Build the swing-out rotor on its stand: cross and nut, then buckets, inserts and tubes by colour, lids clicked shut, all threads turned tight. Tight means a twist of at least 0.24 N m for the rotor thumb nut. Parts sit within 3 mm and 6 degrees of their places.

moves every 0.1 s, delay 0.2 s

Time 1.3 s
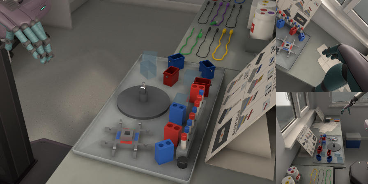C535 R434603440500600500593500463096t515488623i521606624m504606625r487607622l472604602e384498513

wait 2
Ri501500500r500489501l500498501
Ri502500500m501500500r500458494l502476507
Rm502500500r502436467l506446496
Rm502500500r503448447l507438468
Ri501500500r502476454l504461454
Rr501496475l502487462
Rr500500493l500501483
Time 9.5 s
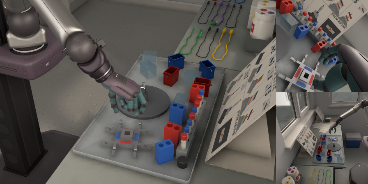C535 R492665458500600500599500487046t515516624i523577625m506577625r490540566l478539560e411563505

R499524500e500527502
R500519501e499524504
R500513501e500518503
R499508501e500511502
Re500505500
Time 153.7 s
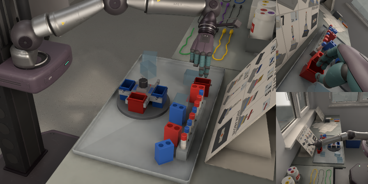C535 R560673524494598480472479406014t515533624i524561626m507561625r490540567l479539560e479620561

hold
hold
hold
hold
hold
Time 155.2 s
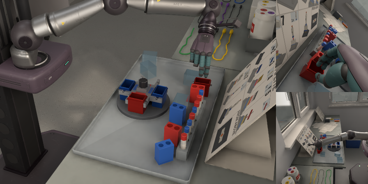C535 R560673524494598480472479406014t515533624i524561626m507561625r490540567l479539560e479620561

R498519499
R498519500
R499516500
R499510500
hold
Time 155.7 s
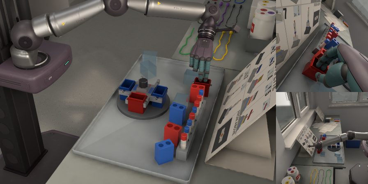C535 R560679524494598480472479406011t515533624i524559626m507560625r490540567l479539560e480622561

R498501499
hold
hold
hold
hold
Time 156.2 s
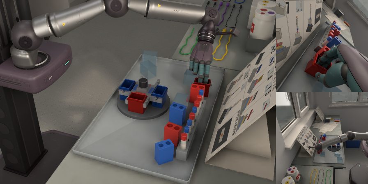C535 R559681524494598480472479406011t515533624i524559626m507560625r490540567l479539560e480622561

hold
hold
hold
R498499499
hold
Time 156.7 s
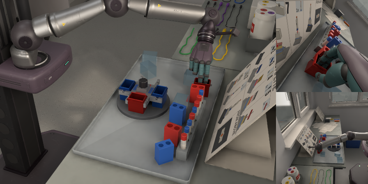C535 R559681524494598480472479406011t515533624i524559626m507560625r490540567l479539560e480622561

hold
hold
hold
hold
hold
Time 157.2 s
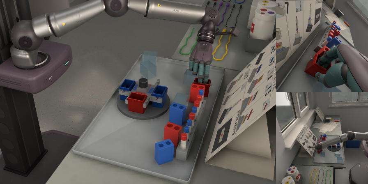C535 R559681523494598480472479406011t515533624i524559626m507560625r490540567l479539560e480622561

hold
hold
hold
hold
hold
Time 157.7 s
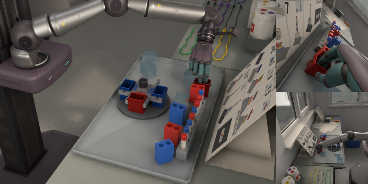C535 R559681523494598480472479406011t515533624i524559626m507560625r490540567l479539560e480622561

hold
hold
hold
hold
hold
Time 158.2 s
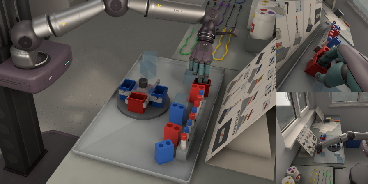C535 R559681523494598480472479406011t515533624i524559626m507560625r490540567l479539560e480622561

hold
hold
hold
hold
hold
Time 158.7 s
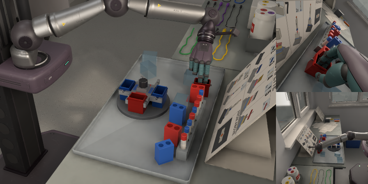C535 R559681523494598480472479406011t515533624i524559626m507560625r490540567l479539560e480622561

hold
hold
Rt500505500i500494500m500495500
hold
Rt500505500i500493499m500495500
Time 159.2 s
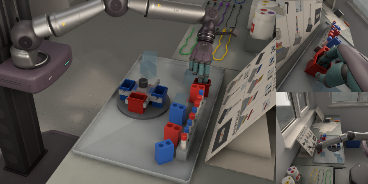C535 R559681523494598480472479406011t515534624i524559626m507560625r490540567l479539560e480622561

Rt500505500i499495499m500495500
Rt500505500i499498500m500495500
Rt501504498i499497499m499498499r500500499l500500499
R499497500t501510496i499495498m499497497r500500497l500500498
R499491500t502514494i498492497m499494496l501500497
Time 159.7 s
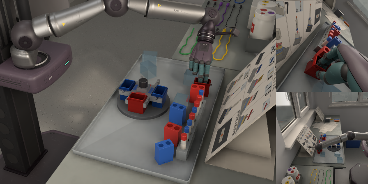C535 R559681523494598480472479406000t515539625i524553626m507554626r490540567l479539560e480622561

R498480500i498493497r500500497
R495465499i498492497r500500497l501501497
R489455499499501500500r500500497
R477453499499502500500r500500497l500500498
R464459500r500500497l500500498e473445505
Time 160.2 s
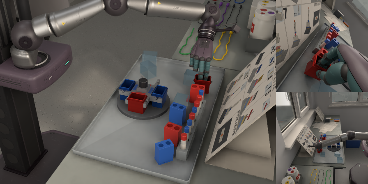C535 R559674523494598480472479406000t515540624i524552626m506554625r490540562l479539556e478617561

R450471499500503500500e463436505
R441483499500503500500r500501497l500501498e458438505
R436492499e456444505
R434497499499503501500e456451504
R434499499r500501499l500501499
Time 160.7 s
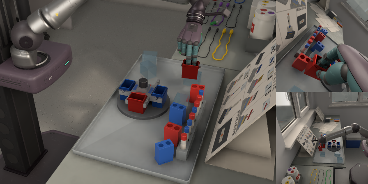C535 R543661524494598480469479407000t515540624i524552626m506554625r490540558l479540553e464593564

R436500499499503501500
R443501500
R453502500500502501500r499501499l500501499
R469506500
R482509499
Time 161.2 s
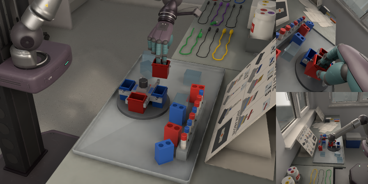C535 R517661524493597479466478409000t515540624i524552626m506554625r490541557l478541552e447578565

R492508499r500502499
hold
hold
hold
hold
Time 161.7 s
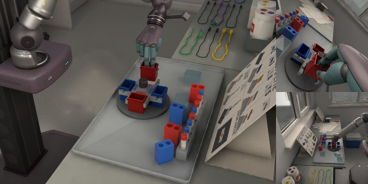C535 R511664524492597479465477409000t515540624i524552626m506554625r490543556l478542551e445577565

hold
hold
hold
hold
hold
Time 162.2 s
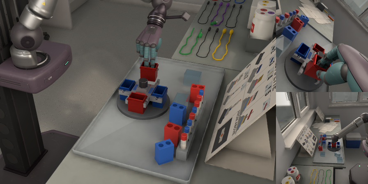C535 R511664524492597479465477409000t515540624i524552626m506554625r490543556l478542551e445577565

hold
hold
hold
hold
hold
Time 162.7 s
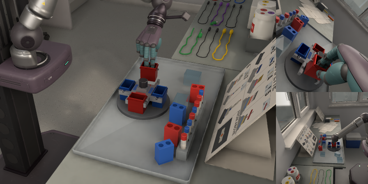C535 R511664524492597479465477409000t515540624i524552626m506554625r490543556l478542551e445577565

hold
hold
hold
hold
hold
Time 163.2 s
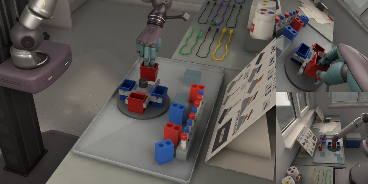C535 R511664524492597479465477409000t515540624i524552626m506554625r490543556l478542551e445577565

hold
hold
hold
hold
hold
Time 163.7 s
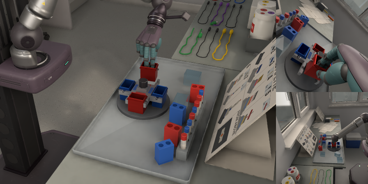C535 R511664524492597479465477409000t515540624i524552626m506554625r490543556l478542551e445577565

hold
R499500500499503499500
R499501500498506498500t501513495m499493496
R500502500498507498500
R500503500498507498500
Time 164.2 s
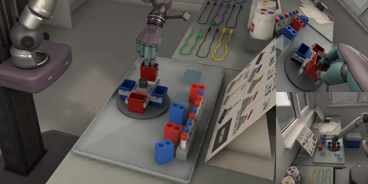C535 R511664524492597479464477410000t515540624i524552626m506554625r490543556l478542551e446577565

R499505499
R499508499
R499513499
R499519500
R499524500
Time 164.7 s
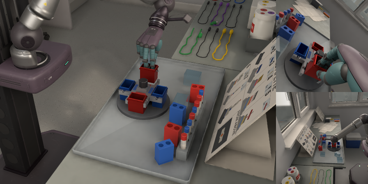C535 R512667524492597477457476413000t514540624i524552625m506554625r490543556l478542551e449579566

R499526500
R498522500
R498516499
R498509499
hold
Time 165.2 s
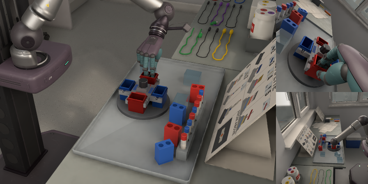C535 R512676524492597477457476413000t514540624i524552625m506554625r490543556l478542551e453583567

hold
hold
hold
hold
hold
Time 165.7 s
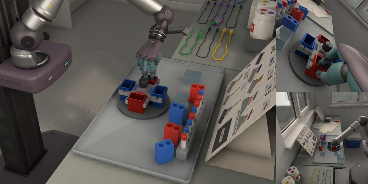C535 R511678524492597477457476413000t514540624i524552625m506554625r490543556l478542551e453583567

hold
hold
hold
hold
hold
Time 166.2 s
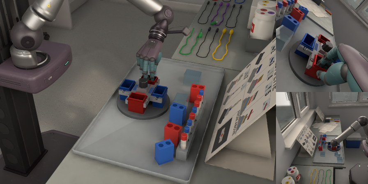C535 R511678524492597477457476413000t514540624i524552625m506554625r490543556l478542551e453583567

hold
hold
hold
hold
hold
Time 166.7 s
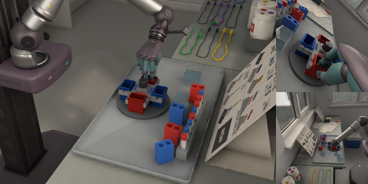C535 R511678524492597477457476413000t514540624i524552625m506554625r490543556l478542551e453583567

hold
hold
hold
hold
hold
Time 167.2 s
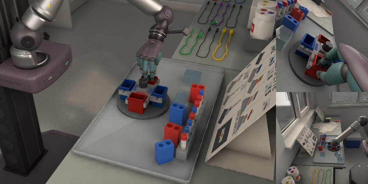C535 R511678524492597477457476413000t514540624i524552625m506554625r490543556l478542551e453583567

hold
hold
Rt501512496m500494498
Rt501506498i499496499m500497499
Rt500499500i500501500m500501500
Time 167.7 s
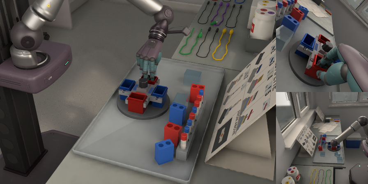C535 R511678524492597477457476413000t514540624i524552625m506554625r490543556l478542551e453583567

Rt500498500i500503500m500502500
Rt500496500i500505500m500504500
Rm500504500
Ri500504500m500502500
Ri500504500m500501500r500499502l500499501
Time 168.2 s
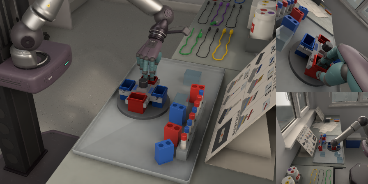C535 R511678524492597477457476413005t514536624i524555626m506557625r490543556l478542551e453583567

Rt501499500m500501500r500498506l501498505
Rr500498504l500498504
Rr500498507l501498506
R499494500
R499486500r500499505l501500504
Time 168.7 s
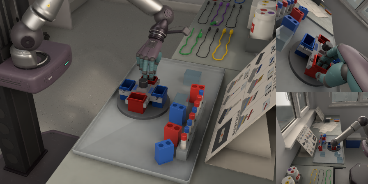C535 R512678524492597477457476413011t515534624i524560626m506559625r490541560l478540555e453583567

R500473497r500500502l500500502
R500462493502501499500
R502462481503501499500
R505471467504502499500
R509485453505502499500
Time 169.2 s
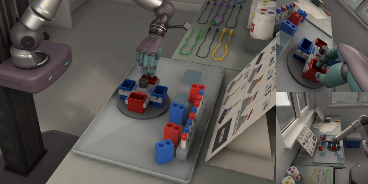C535 R512669523492597478457477413011t515534624i524560626m506559625r490540566l478539559e449579565

R512497441505502498500
R513504435506502497500
R513507432506502497500e518512466
R513508431506502497500e519514463
R513507431506502497500
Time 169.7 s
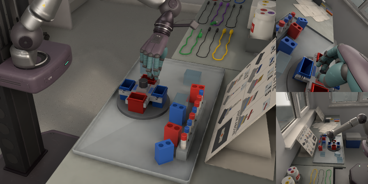C535 R516665502494599485454484413011t515534624i524560626m506559625r490540566l478539559e453581555

R513507430506502497500
R513507431506502497500
R513508432505502497500
R513508435505502497500
R511507444504502497500
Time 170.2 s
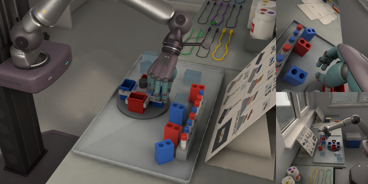C535 R522668474497600495451494413011t515534624i524560626m506559625r490540566l478539559e461589539

R508505456503502498500
R504503472502501498500
R502501485
hold
hold
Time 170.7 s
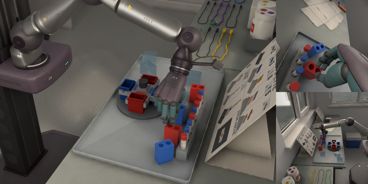C535 R526671455500600500448500414011t515534624i524560626m506559625r490540566l478539559e465598527

R499499500
hold
hold
hold
hold
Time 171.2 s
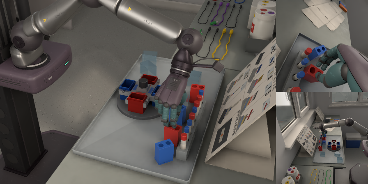C535 R526671454500600500448500414011t515534624i524560626m506559625r490540566l478539559e465598527

R500499501
hold
hold
hold
hold
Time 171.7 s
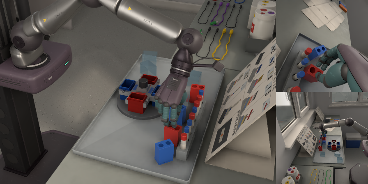C535 R526671455500600500448500414011t515534624i524560626m506559625r490540566l478539559e465599527

hold
hold
hold
hold
hold
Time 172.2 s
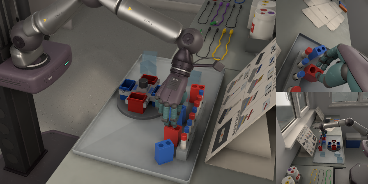C535 R526671455500600500448500414011t515534624i524560626m506559625r490540566l478539559e465599527

hold
Rt500497500i500502500m501503500
R498500500t500486500i500513500m501514500
hold
R499500500m500510500
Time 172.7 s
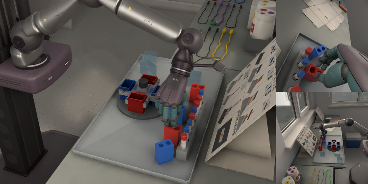C535 R526671455500600500448500414013t515533624i524561626m506561625r490540566l478539559e465599527

R499500500
hold
hold
hold
R499500500
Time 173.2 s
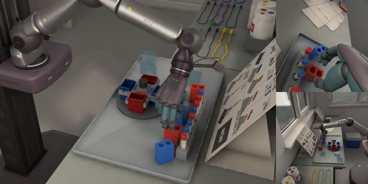C535 R526671455500600500448500414038t515520624i524573626m507573625r490540566l478539559e465599527

hold
R499501500
R499505500
R499510500
R499515500500501500500
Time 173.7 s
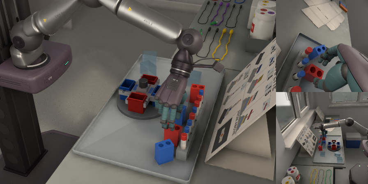C535 R526672455500600500448500414038t515520624i524573626m506573625r490540566l478539559e465599527

R499518500
R499515500
hold
hold
hold
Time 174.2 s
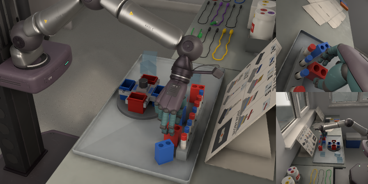C535 R526678455500600500448500415038t515520624i524573626m506573625r490540566l478539559e467601526

hold
Rt500502500i500496500m500498500
Rt500512500i500487500m500488500
hold
Rt500511501i500493500m500493500
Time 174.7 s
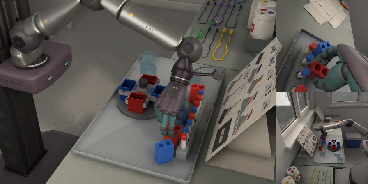C535 R526678455500600500448500415036t515521624i524571626m506572625r490540566l478539559e467601526

Rt501503499i499496499m500499499
Rt502516495i498491497m499494497r500500498l501501499
Rt503527489i497485494m499487494r500500497l501500497
Rt504533487i497482493m499485493
Rr500500497l501500497
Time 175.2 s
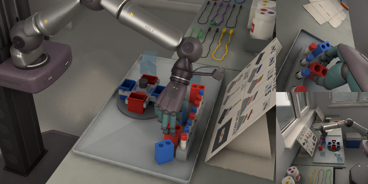C535 R526678455500600500448500415024t515526625i524565626m506566626r490540565l479539559e467601526

Rt504532487i498481493m499484493r500500497
Rl501501498
Rr500500497l500500498
hold
R499494500r500501497l500500498
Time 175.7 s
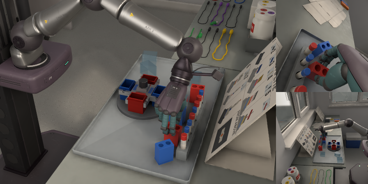C535 R526678455500600500448500415023t514527624i525564626m506565625r490540561l479540555e467601526

R498486500
R498474500
R498464501r499501499l500501499
R493463507500498500500
R487469516500497500500
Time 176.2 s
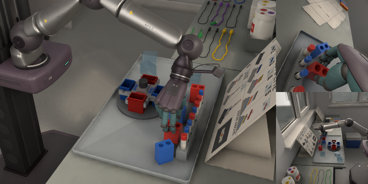C535 R526673455500600500448500415023t514527624i525564626m506565625r491541558l479540553e465599527

R477478529500495500500r500501499l500501499e474464520
R469483540500494500500e467458526
R464486548500493500500
R461486551500493500500
R460487552500493500500
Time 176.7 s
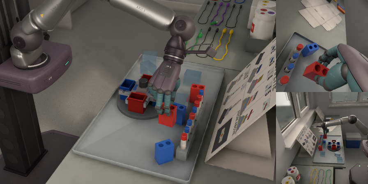C535 R519662464500600500452500412023t514527624i525564626m506565625r490542556l478541551e454584536

R459487551500493500500
R462488547501493501500
R468491541501494501500
R477497530501496501500
R485505518
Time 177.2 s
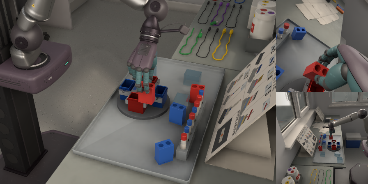C535 R504657485501600499462500408023t514527624i525564626m506565625r490542556l478542551e436570547

R492507509500499500500
hold
R498501501
hold
hold
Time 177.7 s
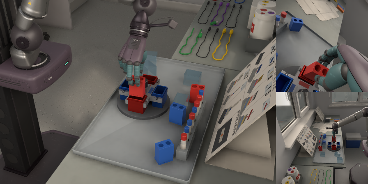C535 R499659492500600500464500407023t514527624i525564626m506565625r490542556l478542551e432568549

hold
hold
hold
R499500499
hold
